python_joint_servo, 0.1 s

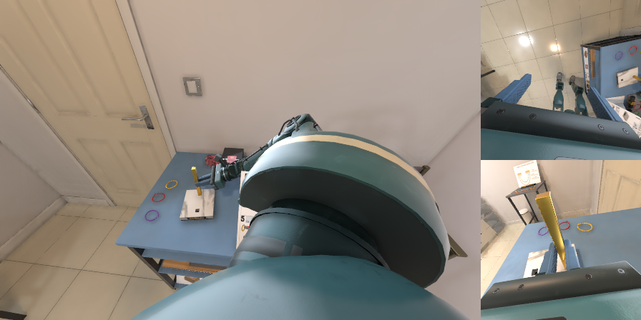R joints 49 74 -99 80 43 35 -152, 484 -399 108, 78 53 -34, 56 -83 0, 15. L joints 110 32 -80 68 99 -115 40, 527 218 500, 0 0 -100, 0 -100 0, 110. Torso joints 486. Base. Head -59 40. Camera 73 -73 644, 39 -66 -64, -86 -51 0
right.servo_j([0.850, 1.286, -1.719, 1.398, 0.743, 0.613, -2.652])
right.gripper.move(0.015)
left.servo_j([1.920, 0.554, -1.396, 1.185, 1.727, -2.010, 0.694])
left.gripper.move(0.110)
torso.move(0.486)
base.move(0.000, 0.000, 0.000)
head.move(-1.034, 0.691)

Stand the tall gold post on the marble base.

right.gripper.move(0.028)
base.move(0.000, 0.000, -0.001)
head.move(-1.031, 0.691)
